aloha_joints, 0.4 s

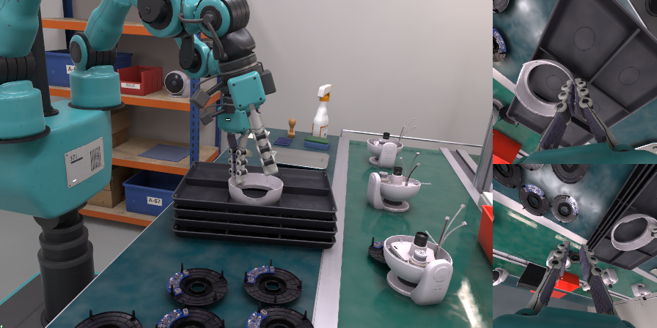R joints 14 34 119 11 73 -35, 685 -295 234, 33 10 -94, -32 95 -1, 22. L joints -26 44 134 2 83 83, 583 -98 117, 10 -9 -99, -83 54 -13, 1. Torso joints 147. Camera 805 -972 477, -21 91 -34, 97 25 5
[-0.450, 0.770, 2.332, 0.035, 1.442, 1.447, 0.01, 0.244, 0.601, 2.078, 0.187, 1.271, -0.606, 0.19, 0.147]

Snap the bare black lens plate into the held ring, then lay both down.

[-0.424, 0.681, 2.260, 0.047, 1.437, 1.358, 0.00, 0.163, 0.754, 2.119, 0.214, 1.200, -0.606, 0.19, 0.147]
